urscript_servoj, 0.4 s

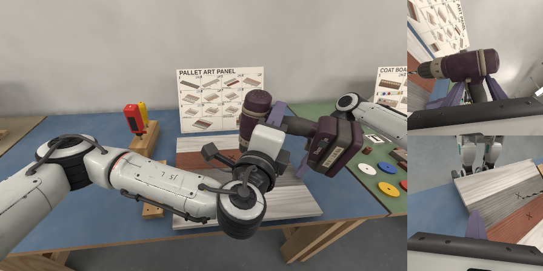R joints 75 44 -77 50 106 -100 32, 503 -334 52, -29 41 -87, 48 85 24, 0. L joints 77 3 -93 114 -13 -81 -3, 487 -178 292, 87 -49 0, -1 -2 100, 59. Torso joints 317. Base. Head 0 40. Camera 155 0 516, 77 0 -64, 0 -100 0
servoj([1.3106, 0.7716, -1.3428, 0.8694, 1.8506, -1.7537, 0.5613]) # right
rq_move(255) # right
servoj([1.3393, 0.0501, -1.6308, 1.9837, -0.2355, -1.4208, -0.0494]) # left
rq_move(137) # left
set_torso([0.317])
set_base([0.000, 0.000, 0.0000])
set_head([-0.0010, 0.6987])

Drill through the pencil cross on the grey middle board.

servoj([1.3034, 0.7741, -1.3440, 0.8756, 1.8482, -1.7417, 0.5614]) # right
servoj([1.3379, 0.0497, -1.6231, 1.9853, -0.2412, -1.4211, -0.0435]) # left
rq_move(156) # left
set_base([0.000, 0.000, 0.0005])
set_head([-0.0023, 0.6987])
